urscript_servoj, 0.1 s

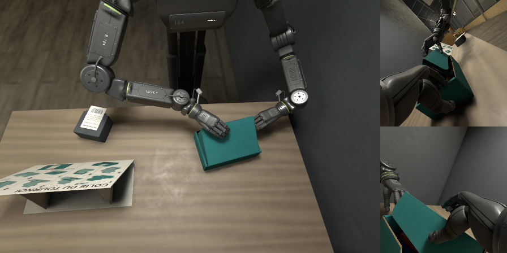R joints 43 35 -91 108 -39 -29 112, 432 63 158, 24 62 -74, 73 39 56, 61, tips 15 2 105, 18 75 106, 3 76 105, -10 76 102, -23 77 91. L joints -2 40 -8 88 101 -69 -88, 403 242 82, 11 -38 -92, -23 89 -39, 40, tips 13 -13 104, 17 -64 106, 3 -67 106, -11 -67 103, -23 -68 92. Torso joints 851. Base. Camera 718 -141 829, -41 11 -90, 16 99 4
servoj([0.7559, 0.6093, -1.5864, 1.8825, -0.6736, -0.4979, 1.9521]) # right
rq_move(63) # right
set_thumb([0.015, 0.002, 0.105]) # right
set_index([0.018, 0.075, 0.106]) # right
set_middle([0.003, 0.076, 0.105]) # right
set_ring([-0.010, 0.076, 0.102]) # right
set_little([-0.023, 0.077, 0.091]) # right
servoj([-0.0366, 0.6923, -0.1327, 1.5358, 1.7556, -1.2064, -1.5426]) # left
rq_move(128) # left
set_thumb([0.013, -0.013, 0.104]) # left
set_index([0.017, -0.064, 0.106]) # left
set_middle([0.003, -0.067, 0.106]) # left
set_ring([-0.011, -0.067, 0.103]) # left
set_little([-0.023, -0.068, 0.092]) # left
set_torso([0.851])
set_base([0.000, 0.000, 0.0000])

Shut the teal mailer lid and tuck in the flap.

servoj([0.5012, 0.5785, -1.4063, 1.7606, -1.1951, -0.3933, 2.2133]) # right
rq_move(161) # right
set_thumb([0.014, 0.023, 0.103]) # right
set_index([0.018, 0.065, 0.106]) # right
set_middle([0.003, 0.070, 0.105]) # right
set_ring([-0.010, 0.072, 0.102]) # right
set_little([-0.023, 0.073, 0.092]) # right
servoj([-0.0277, 0.6900, -0.1479, 1.5232, 1.7371, -1.2038, -1.5346]) # left
rq_move(141) # left
set_thumb([0.012, -0.013, 0.104]) # left
set_index([0.018, -0.065, 0.106]) # left
set_middle([0.003, -0.059, 0.106]) # left
set_torso([0.850])
set_base([0.000, 0.000, 0.0003])
